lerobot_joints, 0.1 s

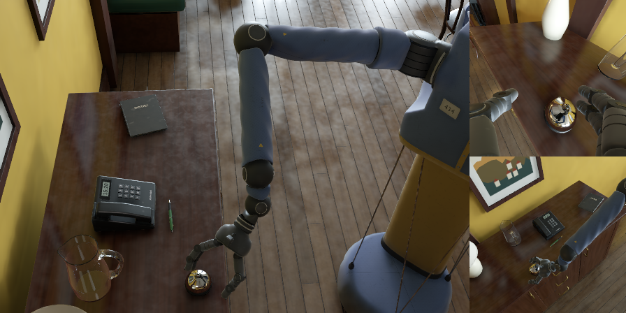R joints 105 45 -126 99 -30 -34 -142, 1014 -323 89, 78 -3 -62, 5 -99 11, 112, tips 0 -68 177, 15 66 178, -15 66 178. Torso joints 853. Camera 1589 235 1515, -52 -43 -74, -65 76 2
{"j1.pos": 105.4, "j2.pos": 45.1, "j3.pos": -125.9, "j4.pos": 98.8, "j5.pos": -30.2, "j6.pos": -33.9, "j7.pos": -142.5, "grip.pos": 74, "thumb_x.pos": 0.0, "thumb_y.pos": -68.1, "thumb_z.pos": 176.9, "index_x.pos": 15.2, "index_y.pos": 66.5, "index_z.pos": 178.4, "middle_x.pos": -15.2, "middle_y.pos": 66.5, "middle_z.pos": 178.4, "t1.pos": 852.9}

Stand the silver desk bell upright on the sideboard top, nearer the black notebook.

{"j1.pos": 106.0, "j2.pos": 47.3, "j3.pos": -126.2, "j4.pos": 100.9, "j5.pos": -31.3, "j6.pos": -35.2, "j7.pos": -141.9, "grip.pos": 74, "thumb_x.pos": 0.0, "thumb_y.pos": -67.8, "thumb_z.pos": 177.0, "index_x.pos": 15.2, "index_y.pos": 66.5, "index_z.pos": 178.5, "middle_x.pos": -15.2, "middle_y.pos": 66.5, "middle_z.pos": 178.5, "t1.pos": 852.9}
